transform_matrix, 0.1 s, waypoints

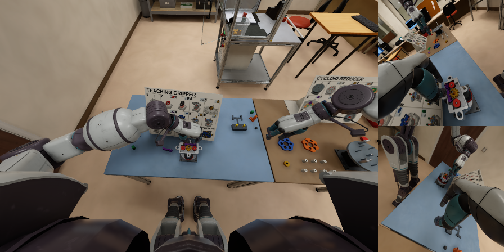R 344 -401 219, -1 0 -100, 0 100 0, 21, tips 22 29 154, 22 86 155, 9 54 93. L 355 -16 150, 0 -7 -100, -9 99 -7, 9, tips 22 -37 153, 23 -79 155, 9 -54 92. Base. Head 0 60. Camera 99 -1 748, 50 0 -87, 0 -100 0
right matrix: -1.000 -0.003 -0.014 0.344 -0.003 1.000 0.001 -0.401 0.014 0.001 -1.000 0.219; gripper: 0.021; thumb: 0.022 0.029 0.154; index: 0.022 0.086 0.155; middle: 0.009 0.054 0.093
left matrix: -0.996 -0.088 0.001 0.355 -0.088 0.994 -0.069 -0.016 0.005 -0.069 -0.998 0.150; gripper: 0.009; thumb: 0.022 -0.037 0.153; index: 0.023 -0.079 0.155; middle: 0.009 -0.054 0.092
base: 0.000 0.000 0.000
head: -0.001 1.051

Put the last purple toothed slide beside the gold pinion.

right matrix: -1.000 -0.007 -0.014 0.344 -0.007 1.000 -0.002 -0.400 0.014 -0.002 -1.000 0.219; gripper: 0.020; index: 0.023 0.087 0.155; middle: 0.008 0.054 0.093
left matrix: -0.953 -0.303 0.009 0.355 -0.303 0.949 -0.082 0.070 0.016 -0.081 -0.997 0.155; gripper: 0.010; middle: 0.008 -0.055 0.092
base: 0.000 0.000 -0.001
head: -0.007 1.048
